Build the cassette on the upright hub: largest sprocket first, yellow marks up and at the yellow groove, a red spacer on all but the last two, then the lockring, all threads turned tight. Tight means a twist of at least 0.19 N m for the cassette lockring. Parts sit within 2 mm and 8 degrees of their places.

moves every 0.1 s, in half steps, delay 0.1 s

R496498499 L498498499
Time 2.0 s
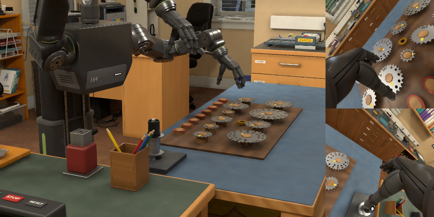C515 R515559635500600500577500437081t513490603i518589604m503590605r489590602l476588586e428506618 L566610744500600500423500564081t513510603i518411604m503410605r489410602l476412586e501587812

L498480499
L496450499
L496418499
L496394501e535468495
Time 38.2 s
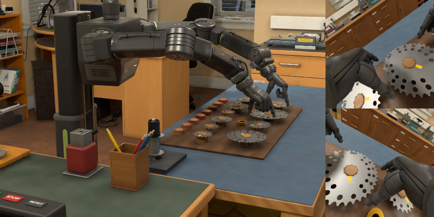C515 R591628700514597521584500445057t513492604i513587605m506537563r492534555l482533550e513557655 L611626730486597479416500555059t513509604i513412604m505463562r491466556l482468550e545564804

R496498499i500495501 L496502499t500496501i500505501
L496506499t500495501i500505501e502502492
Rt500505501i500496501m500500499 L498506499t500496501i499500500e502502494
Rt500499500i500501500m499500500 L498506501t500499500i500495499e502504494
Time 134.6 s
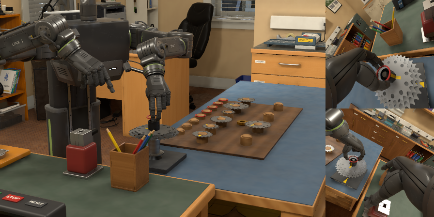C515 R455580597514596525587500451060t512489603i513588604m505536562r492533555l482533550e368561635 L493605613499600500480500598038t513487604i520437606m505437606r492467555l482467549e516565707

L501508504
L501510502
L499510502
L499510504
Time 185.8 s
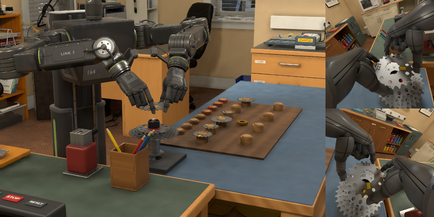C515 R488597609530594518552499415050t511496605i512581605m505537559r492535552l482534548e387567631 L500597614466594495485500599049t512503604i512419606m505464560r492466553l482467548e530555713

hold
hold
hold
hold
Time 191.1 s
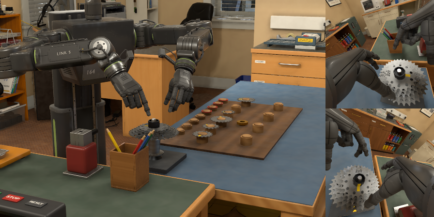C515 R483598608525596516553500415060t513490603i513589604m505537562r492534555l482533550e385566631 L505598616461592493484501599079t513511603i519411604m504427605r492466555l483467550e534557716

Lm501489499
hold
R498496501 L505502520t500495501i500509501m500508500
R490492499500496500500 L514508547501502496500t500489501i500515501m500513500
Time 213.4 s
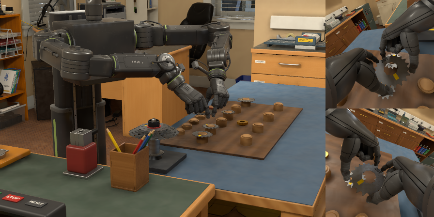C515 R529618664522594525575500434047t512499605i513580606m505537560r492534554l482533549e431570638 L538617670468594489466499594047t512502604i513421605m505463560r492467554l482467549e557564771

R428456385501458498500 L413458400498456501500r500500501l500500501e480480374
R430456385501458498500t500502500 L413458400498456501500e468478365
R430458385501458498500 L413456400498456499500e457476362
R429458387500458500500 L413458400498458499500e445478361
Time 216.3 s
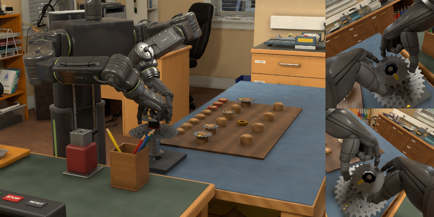C515 R493607607499594534600500502046t511500605i512579606m505537560r492534554l482533549e409570631 L496607618484594470411500546048t512502604i513420605m505463561r492467555l482467549e521550707

hold
R499500504502504501500 L502498501502504499500
R499502504504508499500 L504500501502508499500
R499504504 L504502501502508499500t500499501
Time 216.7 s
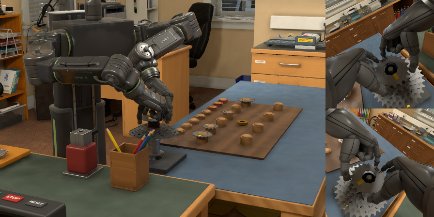C515 R493607607499594534600500502045t511500605i513579605m505537560r492534554l482533549e409571631 L496607618484594470412500547048t512502604i513420605m505463561r492467555l482467549e521550707

R501506504 L504506501
R501510504500502500500t501501500i500499500 L501510502
R501512504 L501512502t501498500
R499514504 L501514504t502497500i500502500
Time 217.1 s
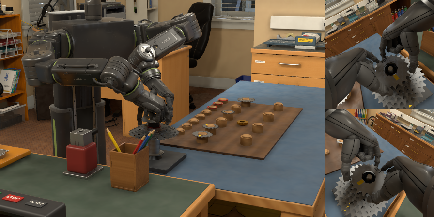C515 R493608607501593536600500498046t511500604i513579605m505537560r492534554l482533549e408571631 L496608618483594472413500550049t511503605i513421605m505463561r492467555l482467549e521551707

R499512504 L499512502m500500499r500499499l500500499
R499508504t501500500m500500501r500500501 L499508504i500502501
R501504504 L499504502t501498501i500501501
Ri500499500 Lt500498501
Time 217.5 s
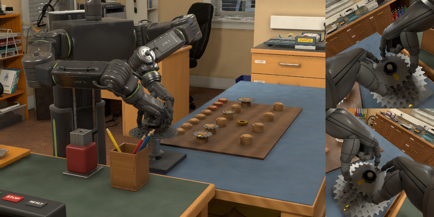C515 R493610607501593536600500498046t511499604i513579605m505537560r492534554l482533549e408573631 L496610618483594472413500550048t512502604i513421605m505463561r492466554l482467549e521552707

hold
hold
Rl500500501
L501498504
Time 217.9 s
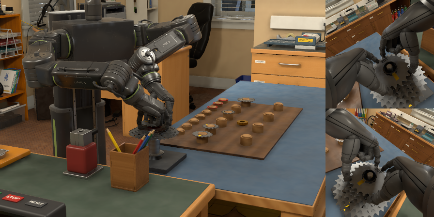C515 R494610607501593536600500498046t511499604i512579605m505537561r492534554l482533549e408573631 L496610618483594472413500550048t511503605i513421606m505463560r492466554l482467549e521552707

R499498502i501500500 Lt501498500
R498498499i501500500l500500499 L502498507t500499500i500501500
R497498497t500499500i500501500l500500499 L501498511t500501500i500499500
R497498495t500498500 L503498513t500502500i500498500
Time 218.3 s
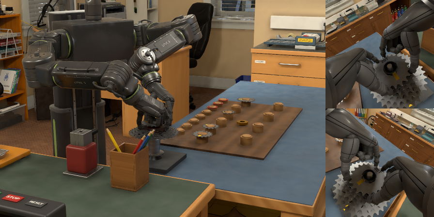C515 R493610607501593536600500498047t512499604i513579605m505537561r492534555l482533549e408573631 L497610618483594472413500550048t511502605i513421606m505463560r492466554l482467549e522552707

R498498493t499497500i499502500 L503498513t500503500i500497500
R497494489t500495500i500505500 L505494518t500505499i500495499
R494486484t501494499i500507499m500500501l500500501 L504488522t501504499i500495499m500500501r500500501l500500501
R494468486r500500501 L504470522i500495499e509478511
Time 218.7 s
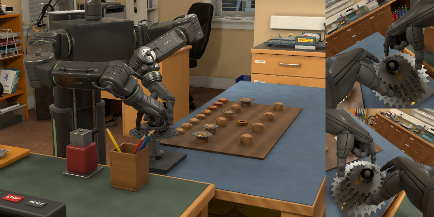C515 R493610605501593536600500498055t511493604i512585605m505537561r492534555l482532549e409572631 L497610621483594472413500550055t511507604i513416605m505463561r492466554l482467549e524552708

R496450491t501498500 L504450516m500500502e505468512
R497436497 L503438513t501501500r500500501
R498434499 L502436509l501500501
R499452502 L500452506
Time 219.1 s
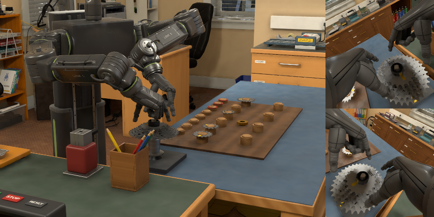C515 R492603603501593536600500498058t512491604i512587604m505537562r492534555l482532550e410570631 L498603622483594472413500550058t512509604i513412604m505463562r492466555l482467549e524547710

R499472502
hold
hold
hold
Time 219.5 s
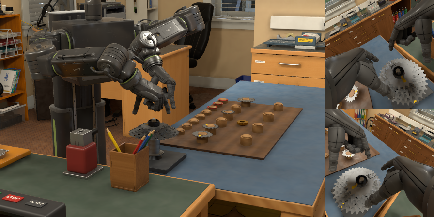C515 R492598603501593536600500498058t512491604i512587604m505537562r492534555l482532550e411567631 L498598623483594472413500550058t512509604i513413604m505463562r492466555l482467550e525545711

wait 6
R501498504
Li501500500m500500502
Li503499500m499498515
Lt500501500i505498500m499484533
Lt500502500i506497500m500456539
Lm501454528
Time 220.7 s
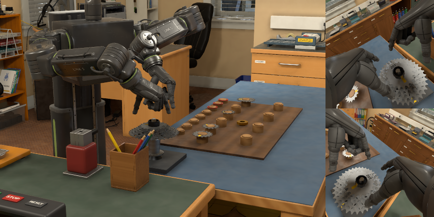C515 R492598603501593536600500498058t512491604i512587604m505537562r492534555l482532550e411567631 L498598623483594472413500550062t512509604i516412604m504457587r492466555l482467550e525545711

Lm501466511
Lm501482500
hold
Lm500495499
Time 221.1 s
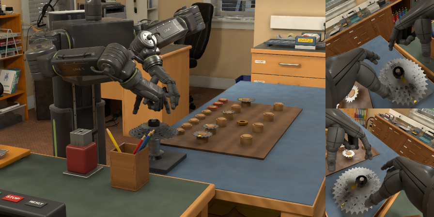C515 R492598603501593536600500498058t512491604i512587604m505537562r492534555l482532550e411567631 L498598623483594472413500550081t513510603i520411604m505414606r492466555l482467550e525545711

hold
B499500504
B496500513
B493501525
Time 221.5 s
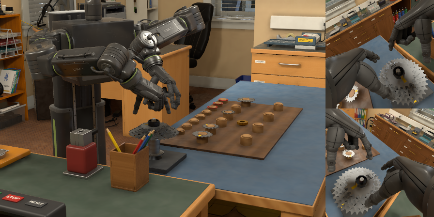C515 R493598603501593536600500499058t512491604i512587604m505537562r492534555l482532550e411567631 L498598623484594472413500549081t513510603i520411604m505411605r492466555l482467550e525545712

L500496508500500500500 B490501538
B486501549
B483502558
L499498504 B482502566
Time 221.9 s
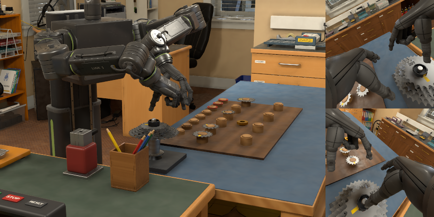C515 R506598614497593536600500509058t512491604i512587604m505537562r492534555l482532550e422567634 L509598635487595470408500540081t513510603i520411604m505411605r492466555l482467550e526545726

B480502572
B479501575
B479501575
B479502574
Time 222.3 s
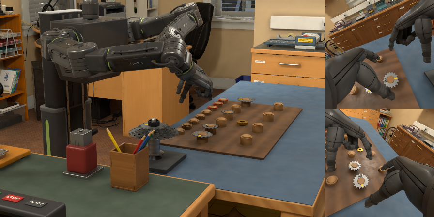C515 R529598641489593534595500530058t512491604i512587604m505537562r492534555l482532550e442567642 L528598662493595468402499519081t513510603i520411604m505411605r492466555l482467550e525545755

B480502570
B482501565
B484501557
B487501547
